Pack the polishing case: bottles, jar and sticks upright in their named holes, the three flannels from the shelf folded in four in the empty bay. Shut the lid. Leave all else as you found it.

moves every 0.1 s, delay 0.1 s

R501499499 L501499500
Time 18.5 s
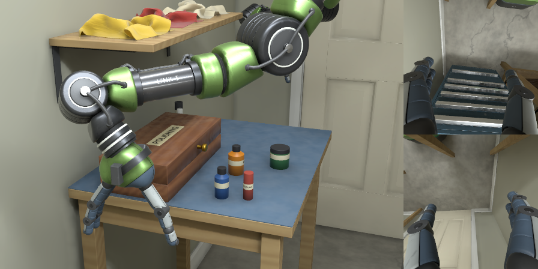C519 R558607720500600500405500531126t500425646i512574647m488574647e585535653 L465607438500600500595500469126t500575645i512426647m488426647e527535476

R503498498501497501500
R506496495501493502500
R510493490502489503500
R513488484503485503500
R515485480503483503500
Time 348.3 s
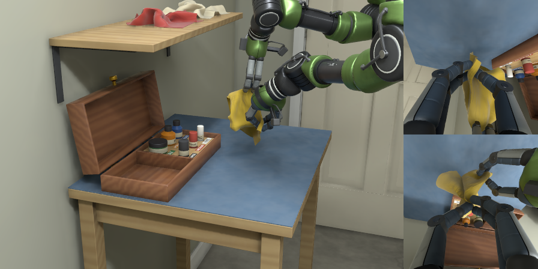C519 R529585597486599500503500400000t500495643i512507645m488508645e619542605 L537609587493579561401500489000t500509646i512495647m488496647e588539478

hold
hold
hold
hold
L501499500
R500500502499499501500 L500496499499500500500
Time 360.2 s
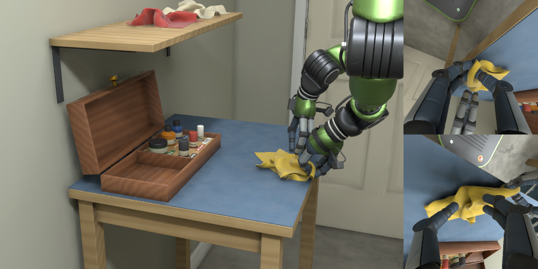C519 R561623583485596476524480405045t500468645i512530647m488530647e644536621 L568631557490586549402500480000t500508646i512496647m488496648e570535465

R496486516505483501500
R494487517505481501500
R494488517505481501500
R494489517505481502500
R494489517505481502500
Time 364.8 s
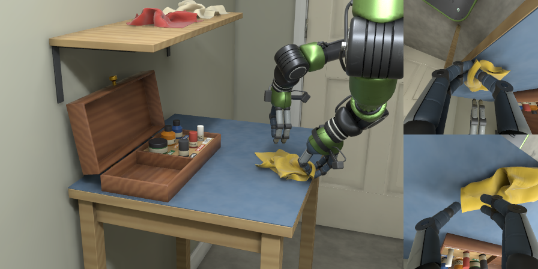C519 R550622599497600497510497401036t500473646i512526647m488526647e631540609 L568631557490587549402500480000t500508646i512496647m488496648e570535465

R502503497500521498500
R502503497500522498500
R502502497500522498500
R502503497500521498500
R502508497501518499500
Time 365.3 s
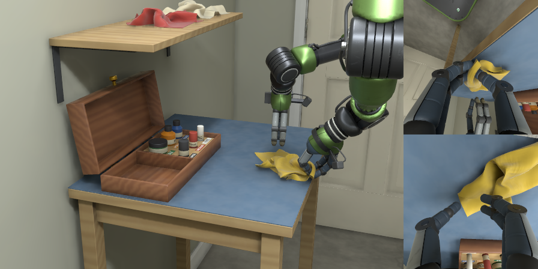C519 R551623598499600498477497403036t500473646i512526647m488526647e625541607 L568631557490587549402500480000t500508646i512496647m488496648e570535465

R502514497501513499500
R501518498500508499500
R501519499
R501517500
R501513500
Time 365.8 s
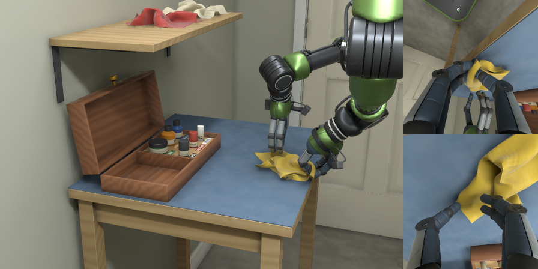C519 R551630597500600498462498407036t500473646i512526647m488526647e621542606 L568631557490587549402500480000t500508646i512496647m488496648e570535465

R501508500
hold
hold
hold
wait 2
R500501500
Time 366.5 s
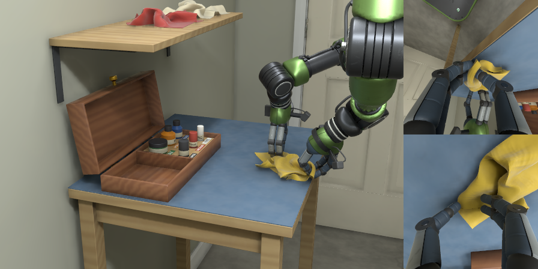C519 R551632597500600498462498407036t500473646i512526647m488526647e620542605 L568631557490587549402500480000t500508646i512496647m488496648e570535465

R500502500
R500502500
R501502500
R501502500
hold
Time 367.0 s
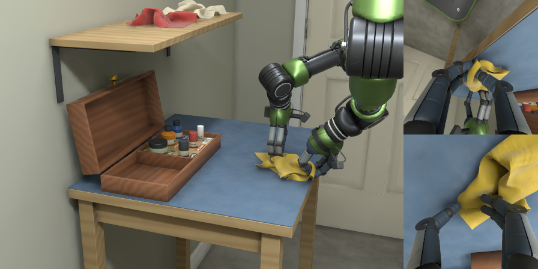C519 R551633597500600498462498407036t500473646i512526647m488526647e620542605 L568631557490587549402500480000t500508646i512496647m488496648e570535465

hold
Rt500504500i500496500m500496500
R501501500t500505500i500495500m500495500
Rt500505500i500495500m500495500
R501502500t500501500i500495500m500495500
Rt500502500i500499500m500499500
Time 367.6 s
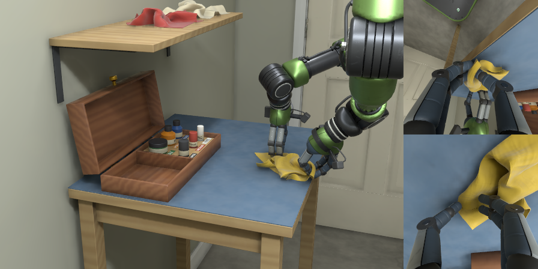C519 R551633597500600499462499407029t500475646i512521647m488520647e620542605 L568631557490587549402500480000t500508646i512496647m488496648e570535465

Rt500513496i500492497m500492497
R501501500t500523491i500484494m500484494
Rt500529486i500479491m500479491
R500500500t500519491i500484494m500485494
R501501500t500510497i500491498m500491498
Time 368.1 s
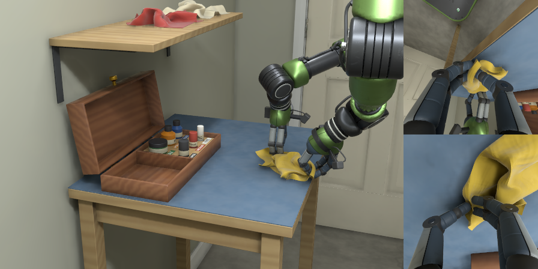C519 R551634597500600498462498407000t500492639i512509642m488509642e620542605 L568631557490586549402500480000t500508646i512496647m488496648e570535465

R501502500t500505499i500495499m500495499
R501502500t500503500i500497500m500497500
R501502500t500501501i500499501m500498500
R501502500t500498502i500500501m500500501
Rt500498502i500501502m500501501
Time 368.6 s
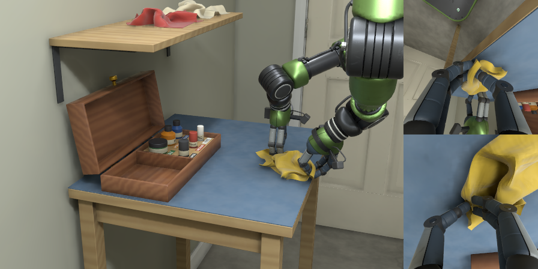C519 R551634597500600498462498407001t500490642i512509644m488509644e619542605 L568631557490587549402500480000t500508646i512496647m488496648e570535465

Rt500497502i500502502
Rm500502502
Rt500498501i500503502
Rt500498501m500503502
hold
Rt500498501
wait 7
R500500500
hold
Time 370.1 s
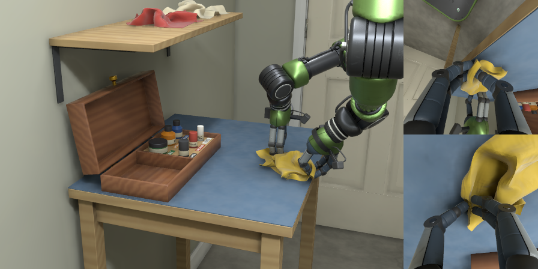C519 R551634597500600498462498407004t500487644i512509645m488509645e619542605 L568631557490586549402500480000t500508646i512496647m488496648e570535465

hold
hold
R501500500
hold
hold
hold
R501500500
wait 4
Rt500499501i500503501m500503501 Lt500487493i500509495m500511494
Rt500496501i500506501m500506501 Lt500499497i500498498m500499497
Rt500495500i500508501m500508501 Lt500509499i500488499m500488498
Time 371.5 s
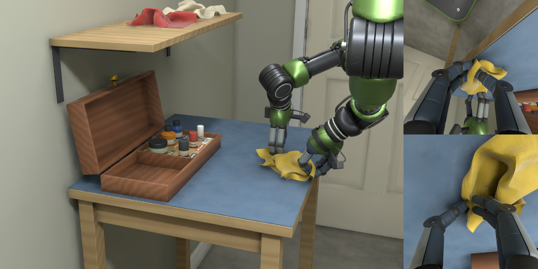C519 R551634597500600498462498407009t500485646i512512646m488511646e620542605 L568631557490587549402500480000t500508645i512495646m488495647e570535465

Rt500495500i500507501m500508501 Lt500511500i500487500m500486499
Rt500496500i500507501m500507501 Lt500511502i500488501
R500500500m500507501 Lt500505501i500494501m500494501
Rt500499500i500506501 Li500498500
Rm500506501
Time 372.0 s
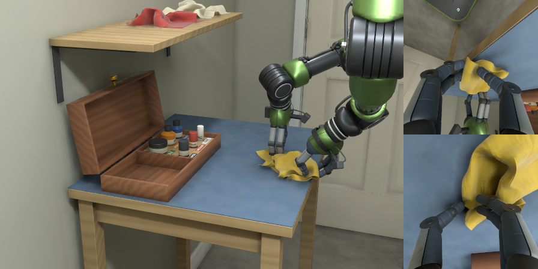C519 R551634597500600498462498407022t500480646i512518646m488519646e620542605 L568631557490587549402500480021t500520646i512482647m488482647e570535465

hold
hold
R500496499t500498500i500505500m500505500 L501495497t500502500i500498500m500499500
R500490500t500491500i500513500m500513500 L502490494t500510500i500490500m500491500
R500482500i500511500m500511500 L502485491t500509500
R500476501500498501500i500504500m500504500 L501481490499500500500
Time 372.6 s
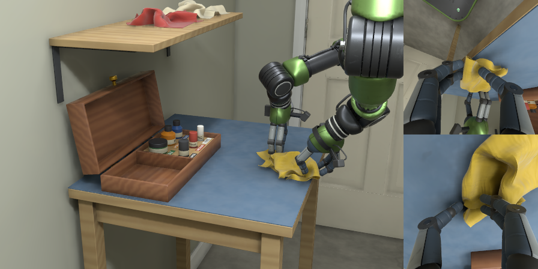C519 R551631597500600498462498407039t500473646i512529647m488530647e621542606 L568628556490586549402500480035t500527646i512475646m488475647e568534463

R498476503501493502500i500499500m500499500 L495480492497499500500
R496480505501488503500m500497500 L489481495496499499500
R494487507501483503500 L484483498494499499500m500499500
R493491508501481503500 L481485501494499499500
R493493509501480504500 L479487503493499499500
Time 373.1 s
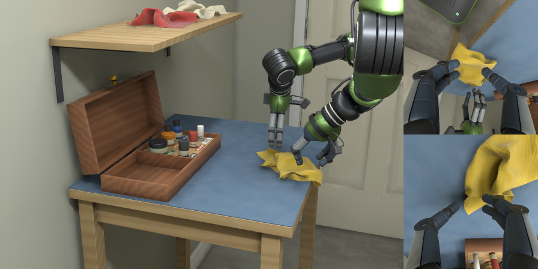C519 R549623599497600499480498402040t500471646i512529647m488528647e626541607 L564620553491590543402500479040t500529646i512472646m488472647e573532457

R493493509501480504500 L477489504493499499500
R492493509501479504500 L477492508494499499500
R492493509502479504500 L478496511495499499500
R492494509501479504500 L479499514495499499500
R492495509501480504500 L480502515496500499500
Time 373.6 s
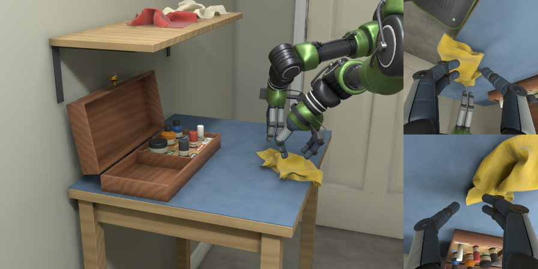C519 R545620603492600498511499401040t500471646i512528647m488528647e632540608 L554618556492593535403500477040t500529646i512472646m488472647e585534461

R492498507500480503500 L480504517496500500500
R490500506500479503500 L481505517496500500500
R490502504500479502500 L481504517496499500500
R490503504500479502500 L481504517496499499500
R490503504500479502500 L481504517496499499500
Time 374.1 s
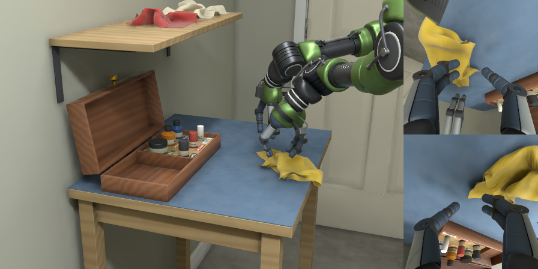C519 R541620605489599495541500409040t500471646i512528647m488528647e635540607 L545620564493595529403500477040t500529646i512472646m488472647e587538473

R490503504499480502500 L481504517
R490503504499481501500 L483504515497499500500
R491502503499483501500 L484503514497499500500
R493501502500485501500 L487502511497500500500
R495501502500488502500 L490502509498500500500
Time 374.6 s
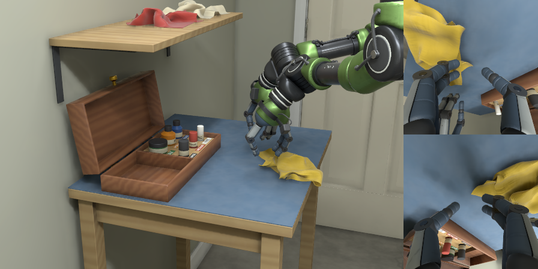C519 R536621607490599491565500424040t500471646i512528647m488528647e635540605 L537621570494597525403500476040t500529646i512472646m488472647e586540483

R497501501 L494501505
hold
hold
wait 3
L501500499
hold
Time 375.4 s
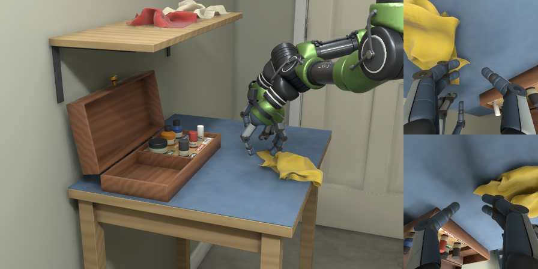C519 R536622607489599490569500428040t500471646i512528647m488528647e635539605 L536622571494597524403500476040t500529646i512472646m488472647e585541486

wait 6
R501501499500496499500t500505500i500495500m500495500 L501502502499501499500t500495500i500505500m500505500
R502504497499493499500 L501504504498502498500
R503506496498489499500t500505500i500495500m500495500 L501506507497503498500
R503508495498486499500t500506498i500495499m500495499 L502507509497504498500t500496499i500503500m500503499
R503509495498484499500t500501500i500499500m500499500 L502508511496504497500t500499500i500501500m500501500
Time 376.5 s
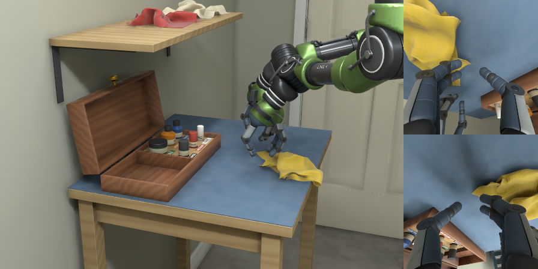C519 R536623606492599488575499434030t500476645i512523647m488523647e636539604 L536623573496598521402501478031t500524646i512476646m488477647e584541489

R503510495498484499500 L502509511496504497500
R503510495498484498500 L502509511496504497500
R503510495498485498500 L502510509496504497500
R502510496498489499500 L502510508497504497500
R502512497499493500500 L501511505
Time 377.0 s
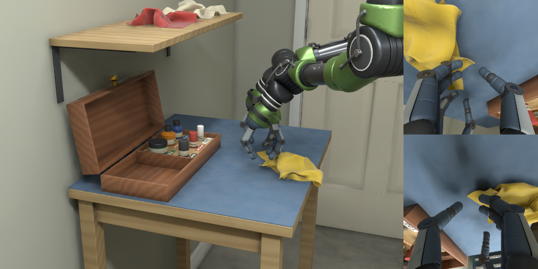C519 R537628604498599484589495454029t500477645i512523647m488522647e634540603 L537628577502599516401504484029t500524646i512477646m488477647e581542496

R501511498 L501512503
R501511499 L501512501
R500508499 L501509500
R501507500 L501507500
hold
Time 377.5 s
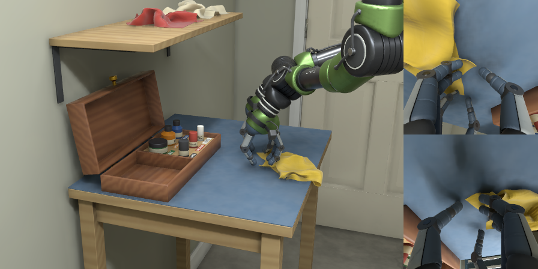C519 R537633604498599483590494458029t500477645i512523647m488522647e633540603 L537632579504599515401506486029t500524646i512477646m488477647e580542499

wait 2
R501500499
hold
R501501499 L500501499
hold
R501502499
L501501500
Li500501501
R501501499
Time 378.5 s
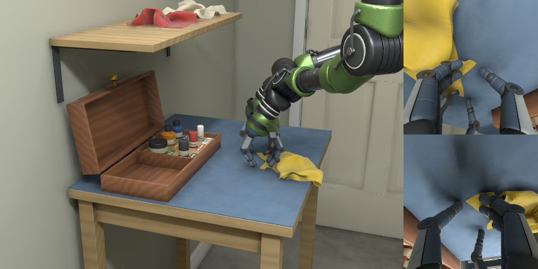C519 R537633604498599484590495457029t500477645i512523647m488522647e632540603 L537633579504599515401506486029t500524646i512478647m488477647e580542499

hold
Rt500499500
hold
hold
Rt500499501
hold
Li500499500
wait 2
Rt500505500i500495500m500495500 L500501499t500495500i500505500m500505500
hold
Rt500505500i500495500m500495500 Lt500495500m500505500
Rt500506500i500495500m500495500 Lt500495500i500502500m500505500
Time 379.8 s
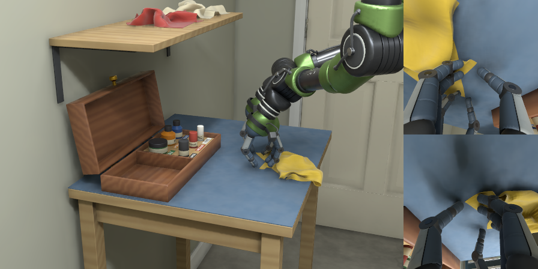C519 R537633604497599484590495457022t500479646i512519647m488518647e632540603 L537633579504599515401506486022t500519646i512479647m488482647e580542499

Rt500506498i500496499m500496499 Lt500496499i500504499m500503499
Rt500515494i500489496m500490496 Lt500498500i500502500m500502500
Rt500521490i500483493m500484493 Li500506500m500501500
R500501500t500512495i500489496m500490497 L500502499
Rt500491505i500506503m500507503 Li500501500
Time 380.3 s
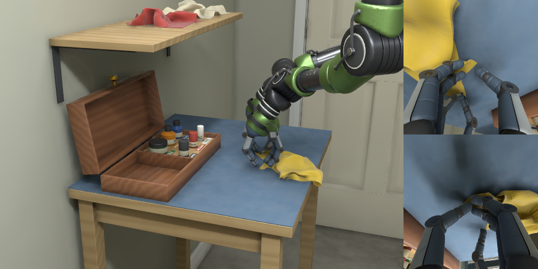C519 R538634604498599483590495457000t500497639i512505642m488505642e632540603 L537633579504599515401506486017t500516646i512480647m488485647e580542499

R500501500 L500502499t500493498i500506498m500505499
R500502499m500508503 Lt500499500i500502499m500501500
R500503499t500495502 Lt500497499i500505499m500502499
Rt500494502i500505502 Lt500503501i500506500m500498501
Rt500493502i500506502 Li500507500
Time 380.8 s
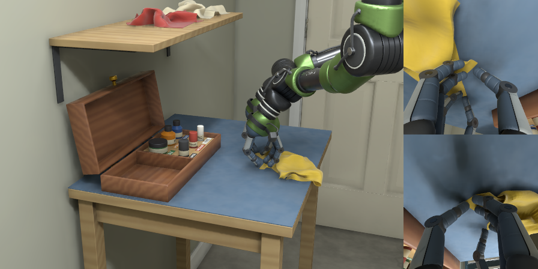C519 R538634604498599484590495457006t500489644i512511645m488514646e632540603 L537633579504599515401506486012t500513645i512481647m488487646e580542499

Rt500492502i500507503 Li500507500
Rt500491503i500508503 Li500508499
Rt500491503i500509504 Li500508499
Rt500490503i500510504 Li500509499
Rt500490503i500510504
Rt500490503i500511504 Li500509498
Rt500490504i500511504 Li500509497
R501504499t500490504i500512504 Li500509497
Ri500512504
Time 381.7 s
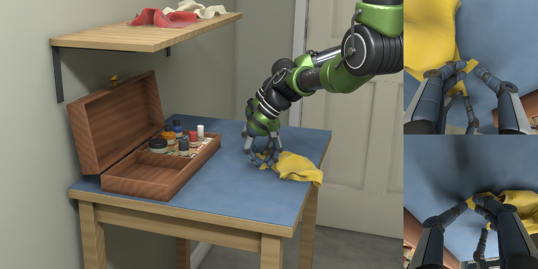C519 R537634604498599484590495458010t500486645i512512646m488514646e632540603 L537633579504599515401506486012t500515646i512487647m488486647e580542499

Rt500489503i500512504 L499501499
Ri500512504
Lt500501500i500501500
Rt500489504i500513504 Li500499500
Rt500488504 Lt500495500i500504501m500506500
Lt500495500i500503501
Rt500488503i500513503 Lt500495500m500506500
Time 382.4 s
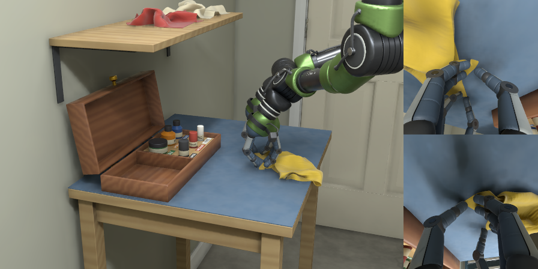C519 R537633604498599484590495458011t500486645i512513647m488514646e632540603 L537633579503599515401506486006t500513645i512491646m488488647e580542499

Rt500488503i500513503 Lt500495500i500498500m500506499
Ri500513503 Lt500495500m500506499
Rt500487503 Lt500495500m500506500
Ri500513503 Lt500495500m500505500
Lm500502500
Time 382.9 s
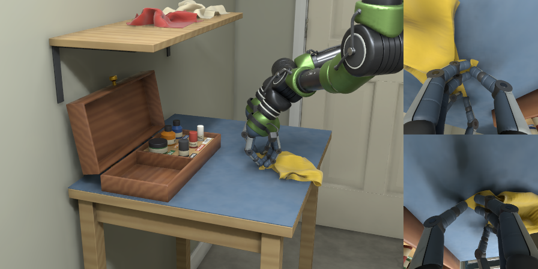C519 R537633604498599484590495457012t500485645i512514646m488514646e632540603 L537633579503599515401506486000t500506646i512491646m488496647e580542499

Lt500489495i500508498m500509496
Rt500487503 Lt500479487i500517493m500517491
Ri500512504 Lt500474482i500522490m500523487
Rt500487503 Lm500522487
Rt500487503 Lt500479486i500517491
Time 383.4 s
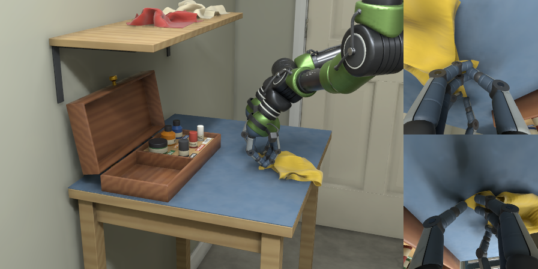C519 R537633604498599484590495457013t500485645i512515646m488514646e632540603 L537633578503599515401506486000t500499642i512496645m488500646e580542499

R501504500t500480502i500519503m500507500
R501502500499500499500t500477501i500523502m500509500 L499499500m500519489
R501498501t500478501i500523502 L499497500
R502495503 L500495499
R501491505499501500500i500506499 L500493499
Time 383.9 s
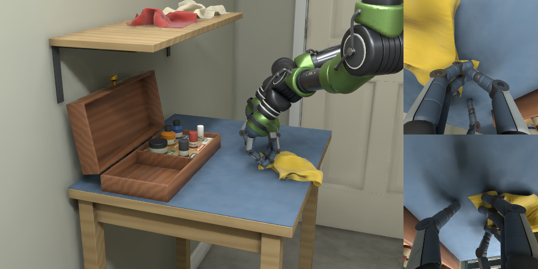C519 R538633604498599483590494458046t500465646i512534649m488522646e633540603 L537633578504599515401506486000t500499642i512496644m488500645e580542499

R500488506499502501500t500506499i500491498 L500492499500501500500
R500487508499503502500t500513499i500486498 L500492498
R500488509500504503500t500514499 L500492498
R500489509500504504500i500493499 L501492498
R500491509500504504500 L501493498
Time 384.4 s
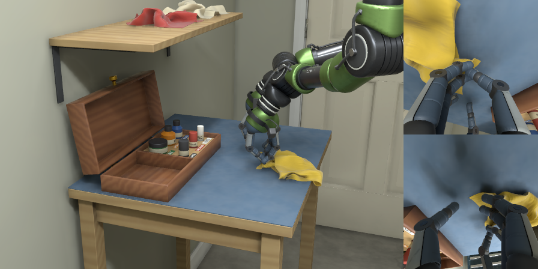C519 R537628607496598482589496454034t500473646i512525647m488523646e635540602 L537630578504599515401506487000t500499642i512496644m488500645e581542497

R500492508499504503500 L500494499
R500493507499503502500 L500495499
R499494505499502502500 L500496499t500489494i500509496m500510494
Lt500494496i500505498m500506496
Lt500498498i500501499m500502498
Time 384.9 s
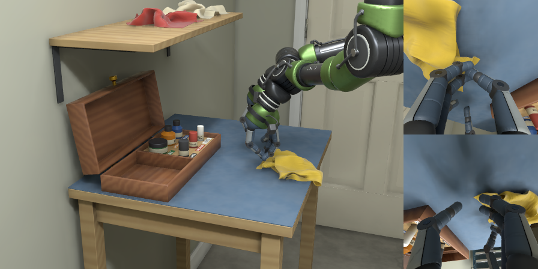C519 R537625610491598481587499450031t500475646i512523646m488523646e637539600 L537627578504599515401506487000t500499643i512496645m488499646e581542496

R501500500 Lt500502500i500498501m500499500
Lt500503501i500497501m500498500
Lt500503501
Lm500499500
hold
Lt500503500
Lm500498500
Li500501500m500498501
Lm500498501
R501499500500501500500 L501499499499498500500t500505501i500499500m500495501
R502499501 L501499499499493500500t500514503i500491501m500486502
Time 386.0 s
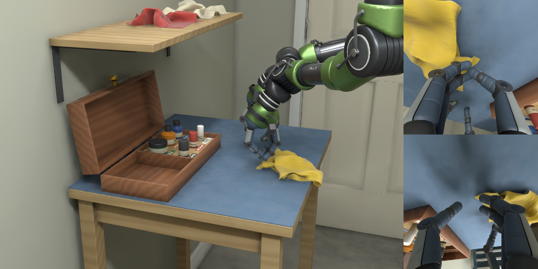C519 R537625611490598481587499450030t500475646i512523646m488523646e637539600 L537627578504599514401506486000t500504642i512493646m488496646e581542496

R502498503499502501500 L502499499499488500500t500522503i500485501m500480502
R503497505499503501500 L503498499498484500500t500520502i500485501m500481501
R503497505499504502500 L503498499498481501500t500512500i500490500m500488500
R503497505499504502500 L503497499498480501500t500504500
R502497506498504501500 L503498498498480500500m500499500
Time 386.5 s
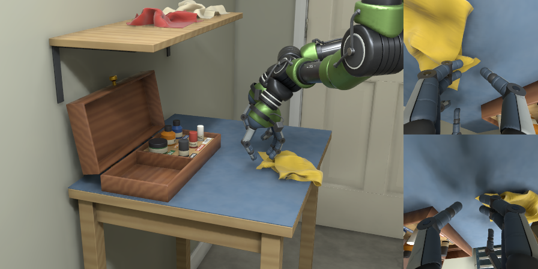C519 R538624612488597480584500446030t500475646i512523646m488523646e638539599 L537627577500599513407505463034t500527645i512477647m488475647e580542500

R502496506498504501500 L503498498498480500500t500499500m500500499
R502497506498503501500 L502498498498479500500m500501499
R503497506498503501500 L502497498498479500500
R503497505498504502500 L503498498498479500500t500499500
R503497505499504502500 L503497499498480500500m500501500
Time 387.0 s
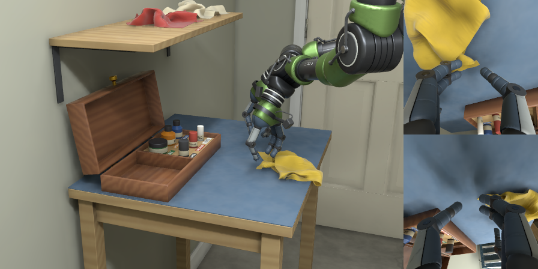C519 R538623615485596478581499442030t500475646i512523646m488523646e639538597 L538626577497599509423503437034t500526645i512476647m488475647e578542505

R504497505499504501500 L503498499498480500500t500499500
R503497506498504501500 L503498498497480500500
R503497505498503501500 L502498498498480500500
R503497505499503501500 L502498498498482500500
R502497504499503501500 L502498499498484500500
